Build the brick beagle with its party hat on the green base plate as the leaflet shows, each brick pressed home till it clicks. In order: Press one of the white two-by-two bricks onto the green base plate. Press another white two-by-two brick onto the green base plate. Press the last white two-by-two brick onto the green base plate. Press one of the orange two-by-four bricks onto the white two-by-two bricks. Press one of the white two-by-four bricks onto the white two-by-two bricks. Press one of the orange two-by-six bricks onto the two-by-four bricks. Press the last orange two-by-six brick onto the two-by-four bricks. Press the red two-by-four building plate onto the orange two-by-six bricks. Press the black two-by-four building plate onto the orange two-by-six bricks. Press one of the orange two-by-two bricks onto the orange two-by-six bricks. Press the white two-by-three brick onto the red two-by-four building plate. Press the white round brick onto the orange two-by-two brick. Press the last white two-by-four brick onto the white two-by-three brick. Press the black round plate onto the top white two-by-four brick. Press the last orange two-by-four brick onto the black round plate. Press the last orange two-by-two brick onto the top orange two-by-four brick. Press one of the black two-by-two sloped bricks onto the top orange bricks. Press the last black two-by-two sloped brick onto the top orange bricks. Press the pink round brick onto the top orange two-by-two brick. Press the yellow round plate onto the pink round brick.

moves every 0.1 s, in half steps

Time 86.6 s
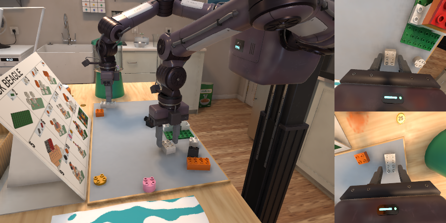C524 R442593476500600500488500599044e497495519 L504597399500600500589500545044e545493347

L500518500
L503508501
hold
hold
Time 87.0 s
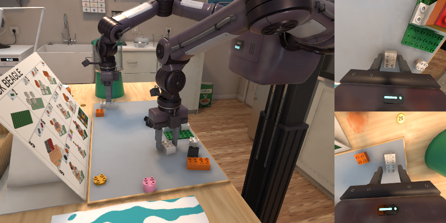C524 R442593476500600500488500599044e497494519 L504600399500600500589500545044e544495347

L502498499500500500460
L502498499500500500460
L502500499500500500460
hold
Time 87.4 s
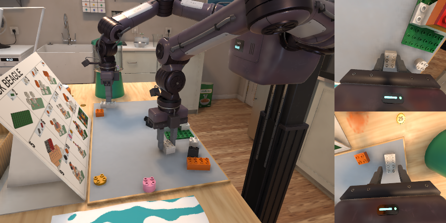C524 R442593476500600500488500599044e497494519 L504600399500600500589500545031e544495347

L504498500500500500469
hold
L503496501
L502484503
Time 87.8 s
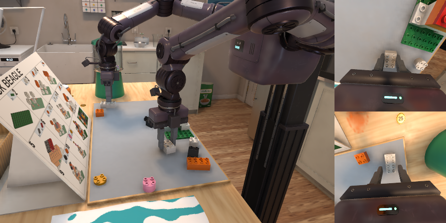C524 R442593476500600500488500599044e497494519 L504600399500600500589500545030e544495347

L504466511500502500500e499478507
L513444534500506500500e495466516
L522428559500512500500e490464527
L526428575500516500500e484464537
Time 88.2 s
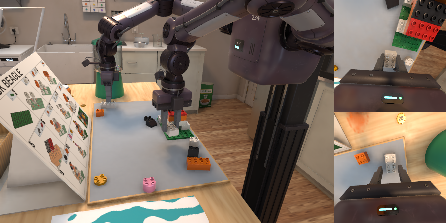C524 R442593476500600500488500599044e497494519 L507587408499600500592501539030e544488350

L529436583500516500500
L525448580500516500500
L523464572500514500500
L520488555502512499500
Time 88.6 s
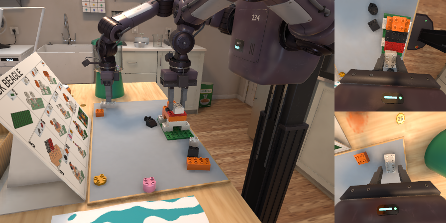C524 R442593477500600500488500599044e497495519 L512577425499600500596501528030e539482360

L514508536502508499500
L509516516
L505516504
hold
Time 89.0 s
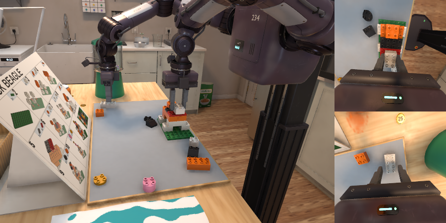C524 R442593476500600500488500599044e497495519 L513580428500600500597500526030e536484363

hold
hold
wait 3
L502504499
L501506502
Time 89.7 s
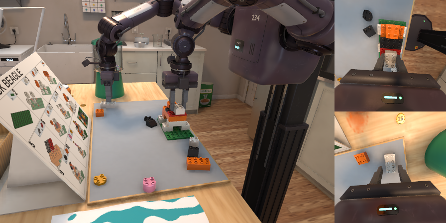C524 R442593476500600500488500599044e497495519 L513581428500600500597500526030e536485363

L501506502
hold
L502502499
L502504499
